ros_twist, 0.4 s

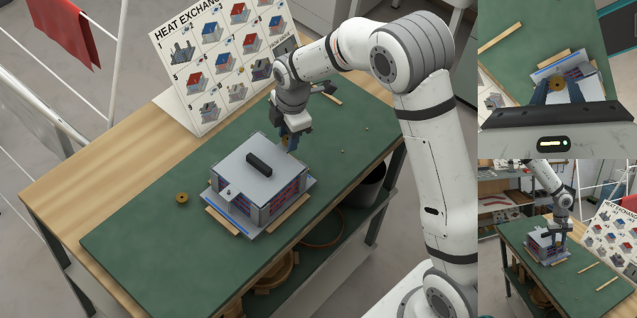R 569 -96 976, 0 0 -100, -96 29 0, 36. Base. Camera -12 539 2047, 46 -38 -80, -65 -76 -1

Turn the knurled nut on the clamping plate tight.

twist: {linear: {x: 0.000, y: -0.002, z: 0.000}, angular: {x: 0.00, y: 0.00, z: 2.08}}
gripper: {position: 0.036}
cmd_vel: {linear: {x: 0.000, y: 0.000}, angular: {z: 0.000}}
